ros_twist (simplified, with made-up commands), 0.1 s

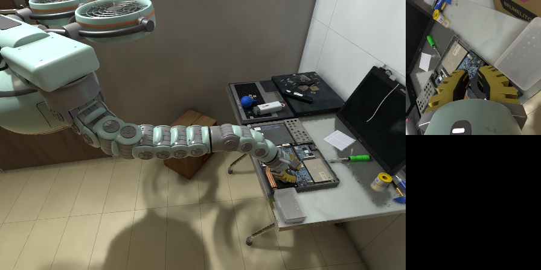R 765 351 68, 59 39 -71, 10 -90 -42, 17. Camera 846 -187 707, -47 55 -69, 79 61 -6

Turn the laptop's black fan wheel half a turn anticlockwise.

twist: {linear: {x: -0.066, y: -0.045, z: 0.134}, angular: {x: 0.00, y: 0.00, z: 0.00}}
gripper: {position: 0.052}
